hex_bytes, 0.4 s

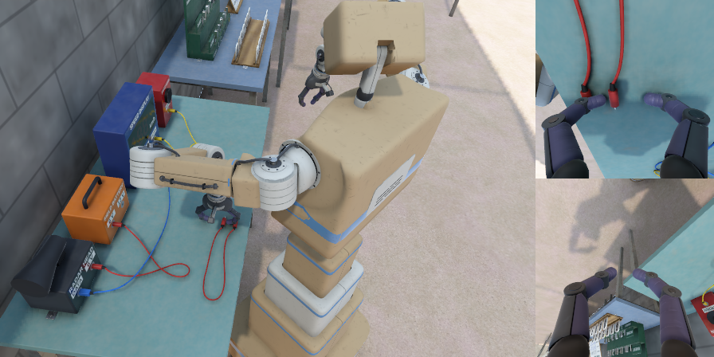R 224 835 1242, -12 97 22, -88 0 -47, 23, tips 0 -20 146, 0 19 147. L -77 1027 804, 1 99 11, -99 0 12, 51, tips 0 34 132, 0 -34 133. Base. Camera 1037, 6 71 70, 100 -8 0

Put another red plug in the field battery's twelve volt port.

800800800800800800D1E80080080080080080080B7FC8658167F37FFC578007627E08008997E3800800800
